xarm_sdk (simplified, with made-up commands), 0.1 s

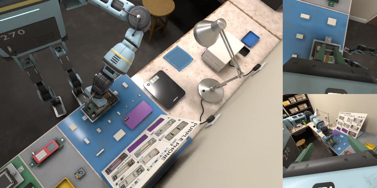R 375 -241 396, 29 92 -27, 95 -31 -2, 110. L 458 90 37, 14 -52 -84, -97 -24 -1, 28. Base. Camera 810 57 1027, -28 29 -91, 50 86 12
right.set_servo_cartesian([374.7, -241.1, 395.9, -176.0, -74.2, 68.0])
right.set_gripper_position(850)
left.set_servo_cartesian([458.3, 89.7, 37.4, -179.2, -32.9, -76.4])
left.set_gripper_position(213)
base.move(0.0, 0.0, 0.0)

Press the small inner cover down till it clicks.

right.set_servo_cartesian([376.0, -241.3, 396.1, -175.9, -74.2, 67.9])
left.set_servo_cartesian([457.5, 90.3, 26.5, -179.5, -32.3, -76.2])
base.move(0.1, 0.0, 0.0)
